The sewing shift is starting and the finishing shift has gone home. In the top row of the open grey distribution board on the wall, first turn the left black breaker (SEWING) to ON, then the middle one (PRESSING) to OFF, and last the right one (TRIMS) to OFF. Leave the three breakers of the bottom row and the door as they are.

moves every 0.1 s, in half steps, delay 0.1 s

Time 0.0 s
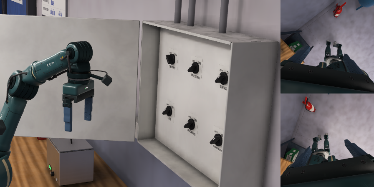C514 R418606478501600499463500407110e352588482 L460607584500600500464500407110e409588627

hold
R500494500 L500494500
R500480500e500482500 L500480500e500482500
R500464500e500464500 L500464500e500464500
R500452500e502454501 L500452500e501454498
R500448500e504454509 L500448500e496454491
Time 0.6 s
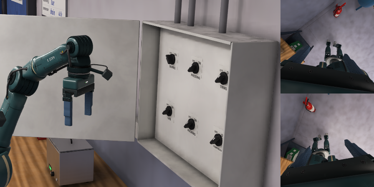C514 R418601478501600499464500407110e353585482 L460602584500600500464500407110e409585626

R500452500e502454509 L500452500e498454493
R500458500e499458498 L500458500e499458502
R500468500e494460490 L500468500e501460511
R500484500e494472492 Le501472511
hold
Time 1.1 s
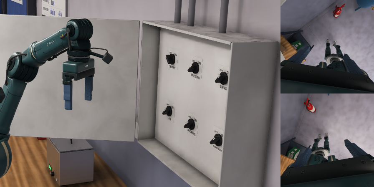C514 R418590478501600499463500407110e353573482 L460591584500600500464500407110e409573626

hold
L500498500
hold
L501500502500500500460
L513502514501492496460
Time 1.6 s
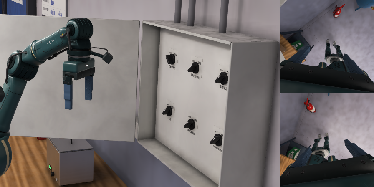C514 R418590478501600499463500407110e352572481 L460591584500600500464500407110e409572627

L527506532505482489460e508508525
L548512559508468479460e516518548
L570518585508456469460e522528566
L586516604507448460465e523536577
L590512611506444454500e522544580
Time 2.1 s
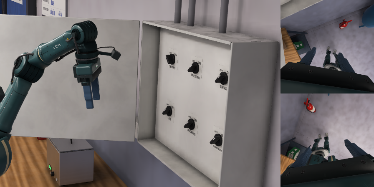C514 R418590478501600500463500407110e352572481 L472593599518598507490509401067e412575636

L589506615504444447500e522550580
L589500615501446442500e522558580
L587490617498450437500e523566577
L587482617495452432500e524574573
L583470616491454425500e523582568
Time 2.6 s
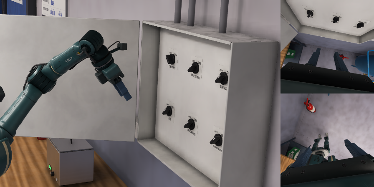C514 R418590478501600500463500407110e352572482 L496593628556579524541499409045e418589656

L577460614488458422500e523586562
L565448611485464417500e518590557
L554440608484468415500e507582550
L537438595484476421500
L524442579486482430500
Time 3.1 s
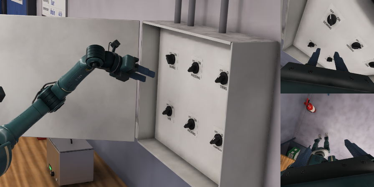C514 R418590478501600499464500407110e352572481 L514581657586531541551450431045e423611672

L518456557492488446500
L515472537495494465500
L515486521498498483500
L515494512500500494500
L511498505501500498500
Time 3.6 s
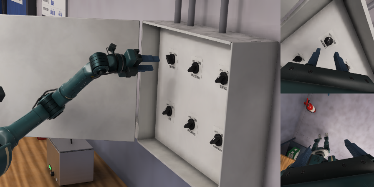C514 R418590478501600499463500407110e352572481 L518572669589504546535430438045e422619677

L506500502
hold
hold
hold
L514494516
L529488533
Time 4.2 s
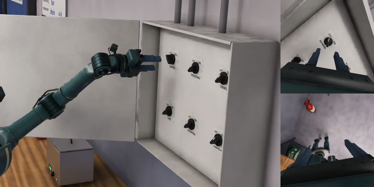C514 R418590478501600499463500407110e352572481 L520572670589504546535429438045e423619676

L540488542
L545488539
L539492531
L528496518
L516500509
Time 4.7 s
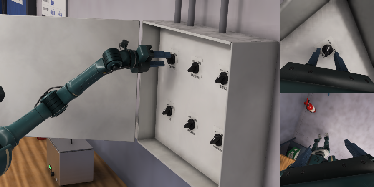C514 R418590478501600499464500407110e352572481 L530570679589504546535430438045e426615672

L507500504
hold
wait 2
L498500499500500500460
L498500499500500500460
L498500499500500500460
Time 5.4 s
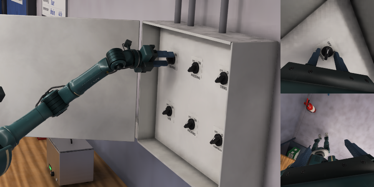C514 R418590478501600499463500407110e352572481 L532570680589504546535430438045e427615671

L500500500504500501464
L500500500522500512500
L500500500545502525500
L500500500569504537500e489488501
L500500500586504548500
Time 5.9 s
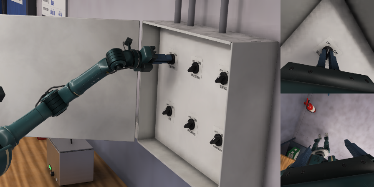C514 R418590478501600499464500407110e352572481 L532570680589503546540444428011e426615672

L500500500593504554500
L500500500595502557500
L499500502595502555500
L499500502590500551500
L499500502565498536500e493482496
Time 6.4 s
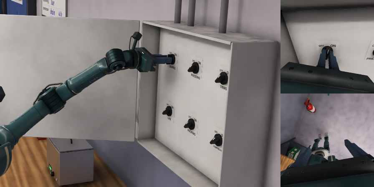C514 R418590478501600499464500407110e352572482 L532570679590503544541534415010e424612672

L500500500539498523500e481466493
L500500500527498516500e468448487
L499500504518498511500e473452486
L499500504507496504500
hold
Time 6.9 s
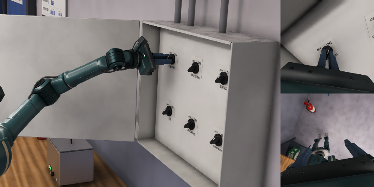C514 R418590478501600499463500407110e352572482 L532570679590504544529571436010e418604671

hold
L497500503504496501535
hold
L496500501
L490500491
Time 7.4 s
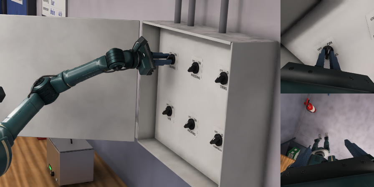C514 R418590478501600499464500407110e352572482 L531570680589504545529572437020e418603671

L483500479500500500500
L478500457500502500500e499516510
L480500435501504498500e511520507
L496500416501504498500e525512492
L513498404499504498500e538502475
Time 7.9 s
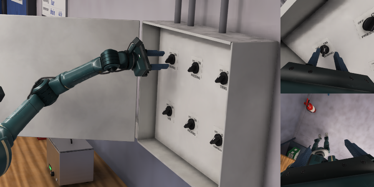C514 R418590478501600499463500407110e352572482 L527570671590503544529572437045e418606672

L530498403499504498500e548494461
L541500408501504498500e546484452
L553500419501504498500
L558500433501504496500
L561500452501504496500
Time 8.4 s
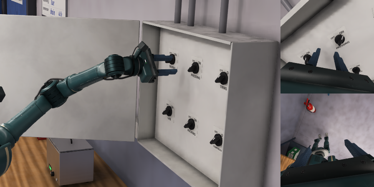C514 R418590478501600499464500407110e352572482 L535570647591502541528571436045e429603662

L557500472501504498500e528486452
L542500491e518490465
L526498503e510496480
L513500506500502500500
L505498503
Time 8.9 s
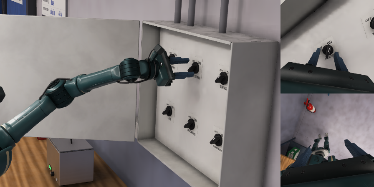C514 R418590478501600499463500407110e352572481 L547570640592500539528571435045e435600650

L501500502
hold
hold
L502500499500500500460
L505500497500500500460
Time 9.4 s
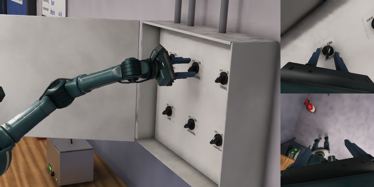C514 R418590478501600499463500407110e352572481 L548570641592500539527571435043e436600650

L503500497500500500461
L501500498496500499500
L500500500478500490500
L499500502454500479500
L499500502428498466500
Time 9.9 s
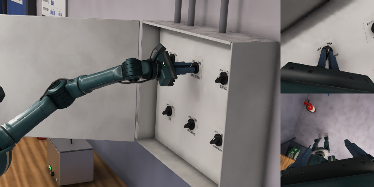C514 R418590478501600499464500407110e352572481 L549570640592500539530562428010e436600649

L499500502410500459500
L499500502400500456500
L500500500398500456500
L500500500400502456500
L500500500406502458500
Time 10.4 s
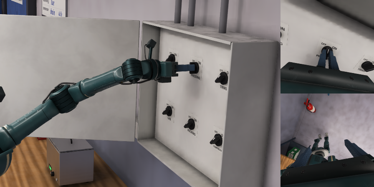C514 R418590478501600499464500407110e352572481 L548570640592499540538475411010e439604650

L501500498424502467500
L501500498448502478500
L502500499472502488500
hold
hold
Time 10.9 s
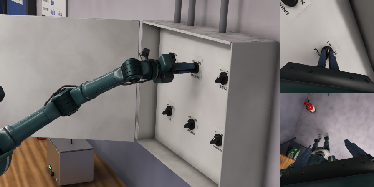C514 R418590478501600499464500407110e352572481 L548570641592499540528429435010e441607650

hold
L501500498496502499536
L499500496498502499500
L491500494501502502500
L485500488509502505500
L479500470528502510500
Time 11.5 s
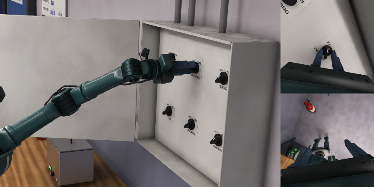C514 R418590478501600499463500407110e352572481 L548570640592500539527429435033e440607650

L479500449548500515500
L488498430563500519500
L502498418574500524500e502472463
L517498413578500525500e506468448
L527498414578500525500
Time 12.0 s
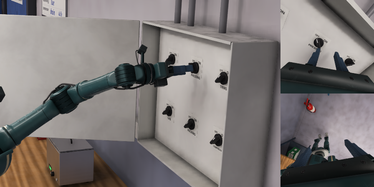C514 R418590478501600499463500407110e352572481 L544570625593495537534469411046e439604648

L538500419578500525500
L545502425578502525500
L551500435572502524500
L553500448567500522500
L551500466557500518500
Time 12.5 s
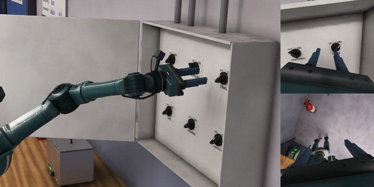C514 R418590478501600499463500407110e352572481 L554569605595490531532541415046e443599629

L546500483546502514500
L536500497527502507500
L524500504512500503500
L512500503
L504500501
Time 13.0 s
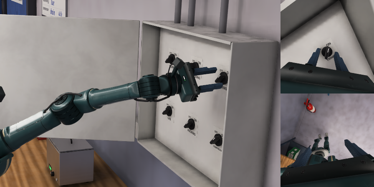C514 R418590478501600499463500407110e352572481 L564570600596489527527571434046e448603613

L501500502
hold
hold
hold
L501500502500500500460
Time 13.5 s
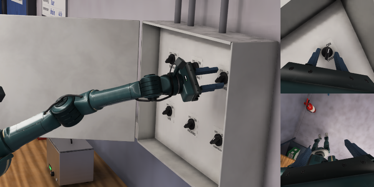C514 R418590478501600499464500407110e352572481 L565570600596489527527571435046e448604612

L502502507500500500460
L503502505500500500460
L501500502496502499500
L500500500475504493500
L500500500450506485500
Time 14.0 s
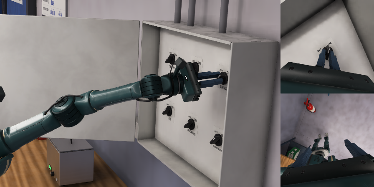C514 R418590478501600499464500407110e352572481 L566570601596489526526569432010e448604612

L499496504424508475500
L499496504406512473500
L499496502396514470500
L498498501393514467500
L498498501395514468500
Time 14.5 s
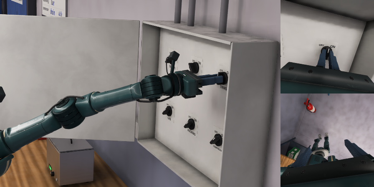C514 R418590478501600499463500407110e352572481 L566570601595489528527496404011e449605612

L498498501402514472500
L498498501421512477500
L498498499445510483500
L498498499472508490500
hold
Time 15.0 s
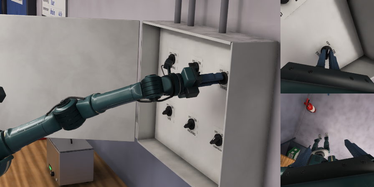C514 R418590478501600499464500407110e352572481 L566570601595489528513430430012e449607611

hold
hold
L496498499496502499540
L494498498496502499540
L487498494498502499540
L478502490500502500540
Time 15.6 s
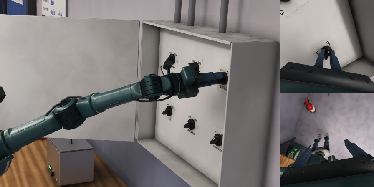C514 R418590478501600499464500407110e352572481 L565570601595489528512429431023e449606613

L462508481500502500540
L445514475500500500540
L433524472500500500540
L432538469500500500540
L436554470500500500540
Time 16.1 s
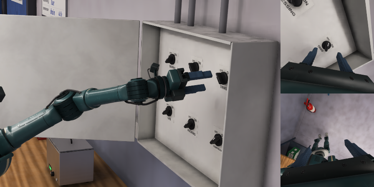C514 R418590478501600500464500407110e352572481 L553572596596489527511429431068e446603628

L441564472500500500533
L449578476
L456586480
L465588482
L473584486
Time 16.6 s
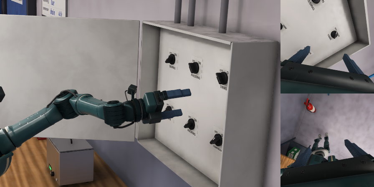C514 R418590478501600500464500407110e352572481 L539587590596488526510429431109e445606639

L482568491
L489546495
L495522497
hold
hold
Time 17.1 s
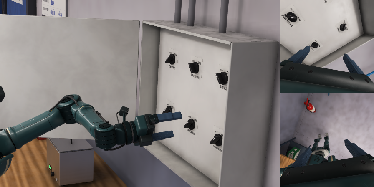C514 R418590478501600499463500407110e352572481 L533605588596489527511429431110e447611641

hold
hold
hold
hold
hold
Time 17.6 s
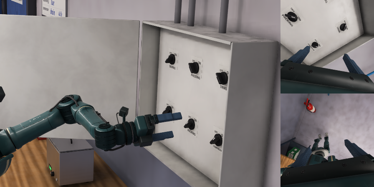C514 R418590478501600499463500407110e352572481 L533605588596489527511429431110e447611641

hold
hold
hold
hold
hold
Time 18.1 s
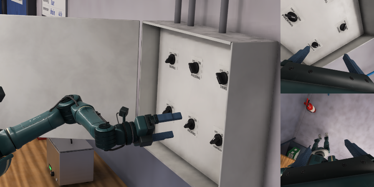C514 R418590478501600499463500407110e352572481 L533605588596489527511429431110e447611641

done
